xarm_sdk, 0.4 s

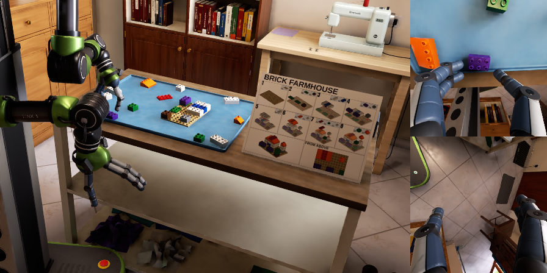R 307 -227 122, 52 -2 -86, 86 -3 52, 126, tips 0 -75 146, 12 74 147, -12 74 147. L 130 401 64, 0 0 -100, 89 -45 1, 54, tips 0 36 146, 12 -35 146, -12 -34 146. Base. Camera 540 -1130 817, -2 87 -49, 100 6 7
right.set_servo_cartesian([306.8, -226.7, 122.3, 148.9, 0.1, 88.2])
right.set_gripper_position(850)
right.move_thumb(0.0, -74.9, 145.6)
right.move_index(11.5, 73.7, 146.7)
right.move_middle(-11.5, 73.7, 146.7)
left.set_servo_cartesian([130.1, 401.0, 64.3, 179.7, 0.1, 63.1])
left.set_gripper_position(362)
left.move_thumb(0.0, 36.0, 145.5)
left.move_index(11.5, -35.1, 146.4)
left.move_middle(-11.5, -34.5, 146.4)
base.move(0.0, 0.0, 0.0)

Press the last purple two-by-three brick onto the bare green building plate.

right.set_servo_cartesian([306.9, -226.8, 122.2, 148.9, 0.1, 88.2])
right.move_index(11.5, 73.6, 146.8)
right.move_middle(-11.5, 73.6, 146.8)
left.set_servo_cartesian([129.9, 401.7, 48.1, 180.0, -0.2, 63.5])
left.set_gripper_position(401)
left.move_thumb(0.0, 39.0, 145.5)
left.move_index(11.5, -38.1, 146.4)
left.move_middle(-11.5, -38.5, 146.4)
base.move(-0.2, 0.0, 0.0)
